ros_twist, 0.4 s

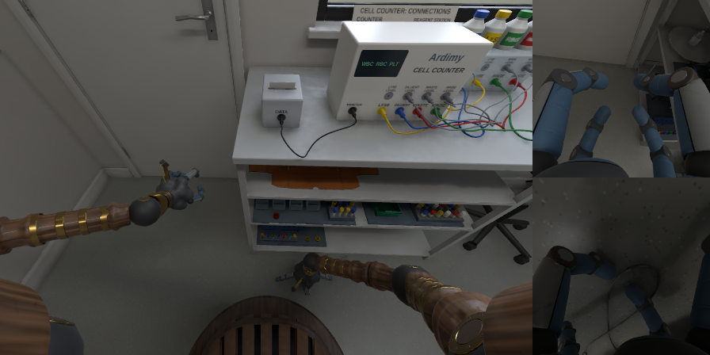R 425 -203 8, 0 0 -100, 100 2 0, 25, tips 0 -23 163, 144 0 160, 0 22 162, -142 0 161. L 651 307 573, 82 -12 -56, 39 -61 69, 55, tips 0 37 179, 38 0 179, 0 -38 179, -38 0 179. Base. Head 0 50. Camera 111 1 1255, 64 0 -77, 0 -100 0

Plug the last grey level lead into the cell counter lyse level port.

right_twist: {linear: {x: 0.000, y: 0.000, z: -0.032}, angular: {x: 0.00, y: 0.00, z: 0.00}}
right_gripper: {position: 0.025}
right_thumb: {thumb_x: 0.000, thumb_y: 0.000, thumb_z: 0.000}
right_index: {index_x: 0.000, index_y: 0.000, index_z: 0.000}
right_middle: {middle_x: 0.000, middle_y: 0.000, middle_z: 0.000}
right_ring: {ring_x: 0.002, ring_y: 0.000, ring_z: 0.003}
left_twist: {linear: {x: 0.000, y: 0.000, z: 0.000}, angular: {x: 0.00, y: 0.00, z: 0.00}}
left_gripper: {position: 0.055}
left_thumb: {thumb_x: 0.000, thumb_y: 0.000, thumb_z: 0.000}
left_index: {index_x: 0.000, index_y: 0.000, index_z: 0.000}
left_middle: {middle_x: 0.000, middle_y: 0.000, middle_z: 0.000}
left_ring: {ring_x: 0.000, ring_y: 0.000, ring_z: 0.000}
cmd_vel: {linear: {x: 0.000, y: 0.000}, angular: {z: 0.000}}
head: {pan: 0.00, tilt: 0.00}
